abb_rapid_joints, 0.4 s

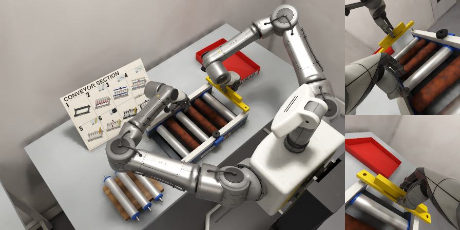R joints 109 48 -106 108 -83 99 -18, 503 -178 165, 0 0 -100, 4 -100 0, 11, tips 16 36 134, 25 64 135, 7 64 135, -11 63 131. L joints 79 54 -74 110 109 -53 -33, 577 60 116, 0 0 -100, 14 99 0, 41, tips 14 -22 134, 25 -79 135, 7 -80 136, -11 -74 130. Torso joints 699. Base. Camera -102 595 1303, 47 -34 -82, -62 -79 -3
T_ROB_R: MoveAbsJ [108.6,47.6,-105.6,107.7,-83.2,98.5,-17.8], vmax, fine, tool0;
T_ROB_R: g_MoveTo 11.1;
T_ROB_R: Set_thumb [16.3,36.5,133.8];
T_ROB_R: Set_index [24.7,63.7,135.4];
T_ROB_R: Set_middle [6.8,63.9,134.6];
T_ROB_R: Set_ring [-11.4,63.2,131.4];
T_ROB_L: MoveAbsJ [78.7,53.8,-74.1,109.8,109.1,-52.7,-33.4], vmax, fine, tool0;
T_ROB_L: g_MoveTo 41.4;
T_ROB_L: Set_thumb [13.9,-21.9,133.8];
T_ROB_L: Set_index [25.1,-78.5,135.3];
T_ROB_L: Set_middle [7.4,-80.5,135.8];
T_ROB_L: Set_ring [-10.7,-74.3,130.1];
Set_torso [699.0];
Set_base [0.0,0.0,0.0];

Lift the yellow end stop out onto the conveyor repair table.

T_ROB_R: MoveAbsJ [109.2,47.8,-105.4,107.6,-82.8,99.0,-18.2], vmax, fine, tool0;
T_ROB_R: g_MoveTo 0.0;
T_ROB_R: Set_thumb [18.0,55.3,127.1];
T_ROB_R: Set_index [23.0,54.2,131.5];
T_ROB_R: Set_middle [6.5,60.0,133.0];
T_ROB_R: Set_ring [-11.4,60.4,130.4];
T_ROB_L: MoveAbsJ [81.1,48.4,-74.5,101.7,111.5,-54.4,-36.1], vmax, fine, tool0;
T_ROB_L: g_MoveTo 41.2;
T_ROB_L: Set_thumb [13.6,-21.4,133.8];
T_ROB_L: Set_index [24.8,-78.1,135.2];
T_ROB_L: Set_middle [6.9,-79.0,135.6];
T_ROB_L: Set_ring [-11.6,-83.6,132.2];
Set_torso [693.4];
Set_base [-0.1,-0.1,0.0];
